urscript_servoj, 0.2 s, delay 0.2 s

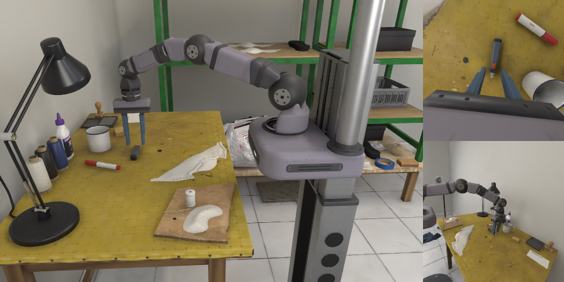R joints 31 64 49 4 69 -124, 553 -273 35, 0 8 -100, 100 3 0, 46. Torso joints 744. Camera 317 886 563, -4 -91 -42, -100 5 0
servoj([0.5361, 1.1236, 0.8579, 0.0678, 1.2040, -2.1584])
rq_move(164)
set_torso([0.744])

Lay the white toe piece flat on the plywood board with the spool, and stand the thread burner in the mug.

servoj([0.5361, 1.1153, 0.9046, 0.0695, 1.1647, -2.1534])
